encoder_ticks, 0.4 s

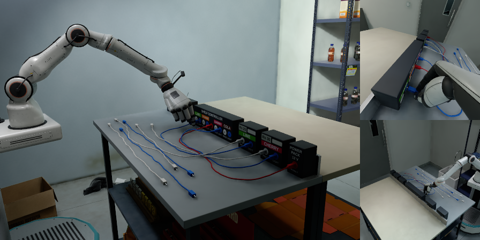R joints 24 46 79 -64 48 113, 729 -408 37, 38 -6 -92, -26 -97 -4, 0, tips 21 56 177, 24 76 179, 9 61 95, -14 58 85, -30 58 77. Torso joints 528. Base. Camera -208 -1604 492, 56 78 -28, 80 -60 -4
2318,2566,2947,1318,2591,3330,0,21,56,177,24,76,179,9,61,95,-14,58,85,-30,58,77,528,0,0,2048

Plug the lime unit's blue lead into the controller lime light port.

2317,2567,2935,1325,2600,3315,0,23,76,170,27,56,171,9,63,90,-14,59,81,-30,59,73,528,0,0,2048
